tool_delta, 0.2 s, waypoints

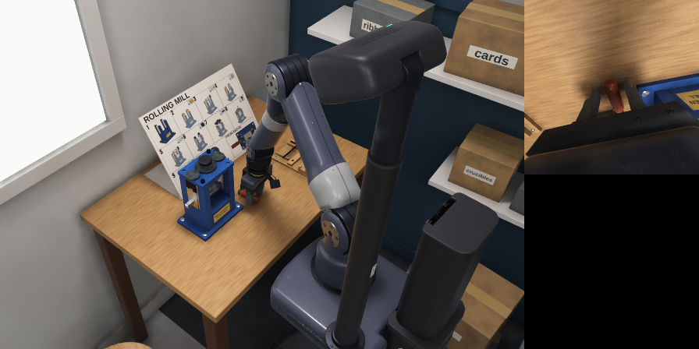R -27 1151 1124, -9 99 6, -56 0 -83, 45. Base. Camera 1171, 0 68 73, 100 0 0

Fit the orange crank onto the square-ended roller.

R500500500500500500467 B500500500
